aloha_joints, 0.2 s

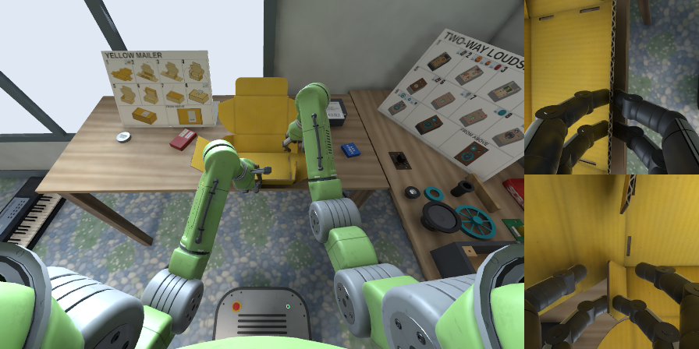R joints -8 17 44 61 49 -136 -33, 636 -132 76, 27 0 -96, -1 100 0, 47, tips 18 -31 147, 18 31 146, -18 7 145, -18 -7 145. L joints -17 -32 76 75 48 -115 56, 491 27 49, 35 -28 -90, -93 0 -36, 0, tips 18 5 146, 18 -7 146, -18 -7 146, -18 5 145. Torso joints 611. Base. Head 0 55. Camera 104 0 647, 57 0 -82, 0 -100 0
[-0.305, -0.562, 1.333, 1.304, 0.829, -2.014, 0.970, 0.00, 0.018, 0.005, 0.146, 0.018, -0.007, 0.146, -0.018, -0.007, 0.146, -0.018, 0.005, 0.145, -0.134, 0.298, 0.774, 1.062, 0.853, -2.372, -0.571, 0.37, 0.018, -0.031, 0.147, 0.018, 0.031, 0.146, -0.018, 0.007, 0.145, -0.018, -0.007, 0.145, 0.611, 0.000, 0.000, 0.000, 0.002, 0.961]

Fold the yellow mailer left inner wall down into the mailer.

[-0.256, -0.358, 1.451, 0.918, 1.071, -2.278, 1.149, 0.00, 0.018, -0.026, 0.124, 0.018, 0.036, 0.111, -0.018, 0.037, 0.110, -0.018, -0.035, 0.113, -0.139, 0.264, 0.793, 1.080, 0.860, -2.385, -0.556, 0.37, 0.018, -0.031, 0.147, 0.018, 0.031, 0.146, -0.018, -0.010, 0.137, -0.018, 0.010, 0.137, 0.611, 0.000, 0.000, 0.000, 0.002, 0.961]
